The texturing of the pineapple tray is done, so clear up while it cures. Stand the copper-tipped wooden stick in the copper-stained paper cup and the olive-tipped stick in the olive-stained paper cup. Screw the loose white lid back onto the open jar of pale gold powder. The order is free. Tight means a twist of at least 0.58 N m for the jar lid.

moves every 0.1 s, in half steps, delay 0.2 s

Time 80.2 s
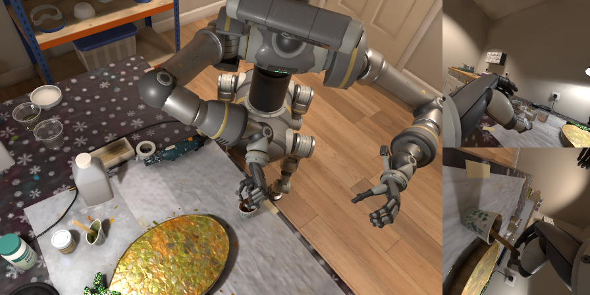C552 R528702359433544440567500425002t515528591i515547591m505538553r492535548l482534543e471647407 L601680347411528464482550584061t513498604i518424605m503424605r490423602l477423591e683689444

Rt500494501i499507500m500500505r500499503
Rt500496500i499506500m500500505r500500506l501499505
Rm500500505r500500504
Rm500499504r500500503l500500502
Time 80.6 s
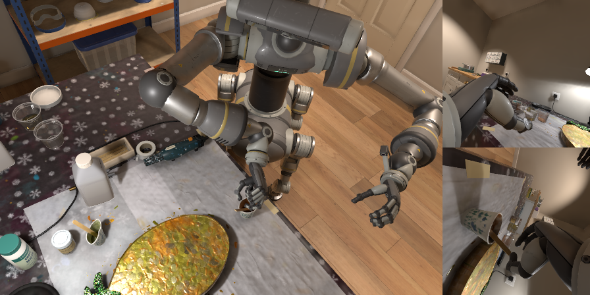C552 R528702359433544440567500425009t515524591i515553591m505537557r492534550l482533546e471647408 L601681347411528464482550584061t513498604i518424605m503424605r490423602l477423591e683689444

R502498500m500499503r500500502l500500501
R511482509m500500502l500500501
R523464519i500501500l500500501
R528450528l500500501
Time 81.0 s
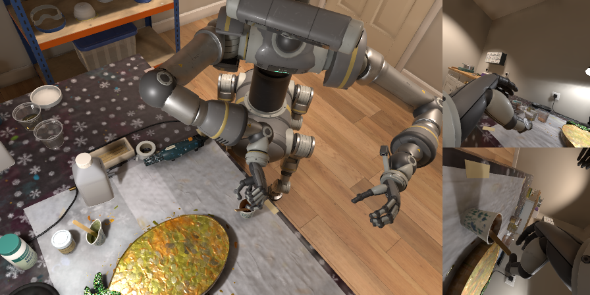C552 R528702359433544440566500425010t515523591i514556592m505536561r492534555l482533549e471647407 L601681347411528464482550584061t513498604i518424605m503424605r490423602l477423591e683689444

R528440530502498496500t500498500i500502500e510462503
R510424529508492493500t499495500i499504500e480448525
R486412525515488487500t500498500i500501500e437456552
R450422523517486485500t499496500i499503500e399492578
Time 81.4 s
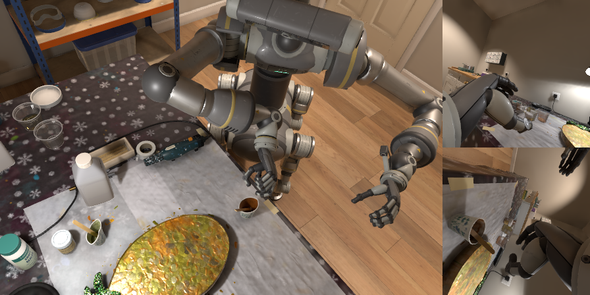C552 R533691364435546440568500426013t515522590i514557592m505537562r492534555l482532550e473641407 L601681347411528464482550584061t513498604i518424605m503424605r490423602l477423591e683689444

R423440519515486485500t500499500i500502500e382516599 L498500500
R409460516513488487500t499495500i499505500e385532609
R411468512511490489500t500499500i500501500e407536606
R427476511509492491500t500496500i500504500
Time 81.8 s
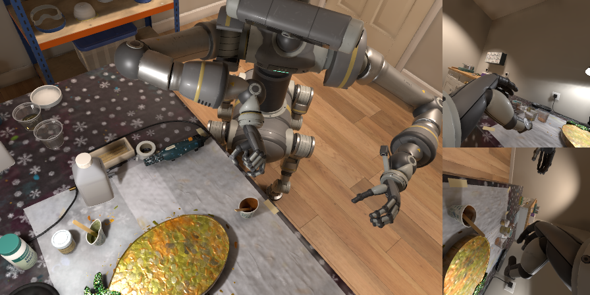C552 R522676369446559440575500433018t514518590i514561592m505537562r492534555l482532550e454638422 L601681347411528464482550584061t513498604i518424605m503424605r490423602l477423591e683689444

R447484509506494492500t498494500i499506499
R474492504t499491503i499509503 L502500500
Ri499507503
R500500500i500504502
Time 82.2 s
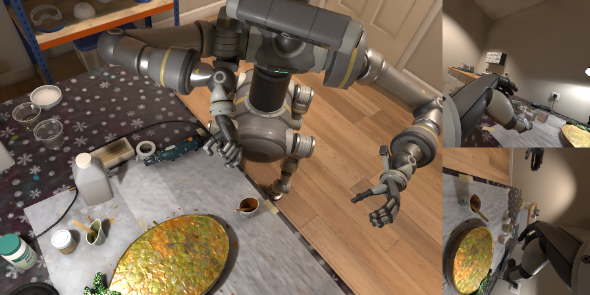C552 R508672371453565441578499438027t513512591i513567591m505537562r492534555l482532550e439643442 L601680347411528464482550584061t513498604i518424605m503424605r490423602l477423591e683689444

hold
Rt500499500
L500500500
hold
hold
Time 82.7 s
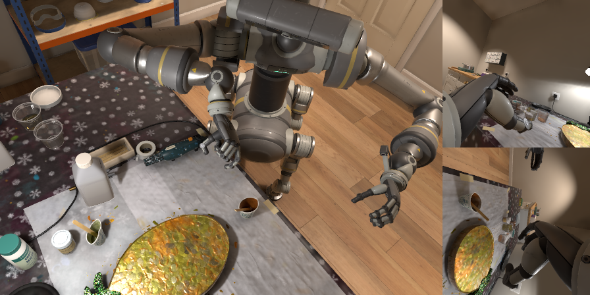C552 R508671371453565441578499438035t513507593i513572594m505537562r492534555l482532550e438643443 L601680347411528464482550584061t513498604i518424605m503424605r490423602l477423591e683689444

hold
hold
hold
hold
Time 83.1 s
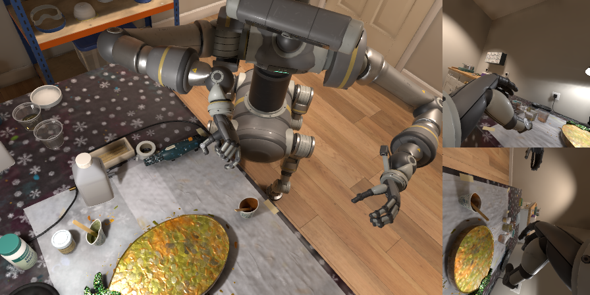C552 R508671371453565441578499438035t513507593i513572594m505537562r492534555l482532550e438643443 L601680347411528464482550584061t513498604i518424605m503424605r490423602l477423591e683689444

hold
hold
hold
hold
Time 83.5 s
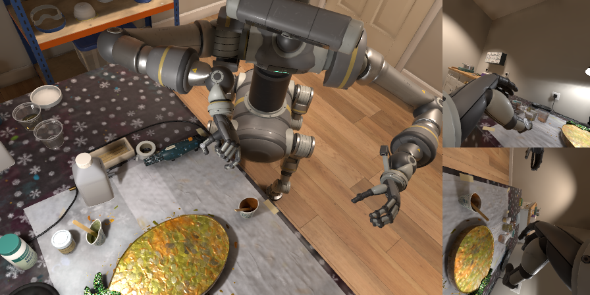C552 R508671371453565441578499438035t513507593i513572594m505537562r492534555l482532550e438643443 L601680347411528464482550584061t513498604i518424605m503424605r490423602l477423591e683689444

done
